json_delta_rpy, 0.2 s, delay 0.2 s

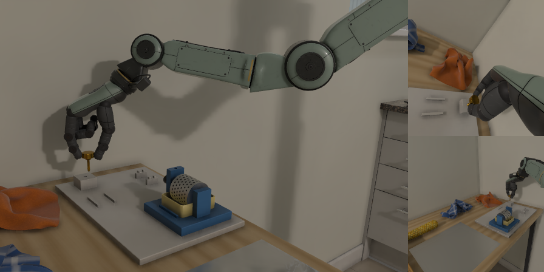R 745 -405 98, 5 -2 -100, 94 -33 5, 11, tips 19 35 149, 21 77 150, 8 53 81, -13 49 73. Camera 941 471 378, -47 -84 -26, -88 48 5

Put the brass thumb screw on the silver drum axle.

{"arm": {"position": {"x": -20.4, "y": 25.2, "z": 7.9}, "grip": 0.00, "index": {"index_x": 0.0, "index_y": -1.0, "index_z": 0.0}, "middle": {"middle_x": 0.1, "middle_y": 1.1, "middle_z": -0.7}, "ring": {"ring_x": 0.0, "ring_y": 0.6, "ring_z": -1.0}}}
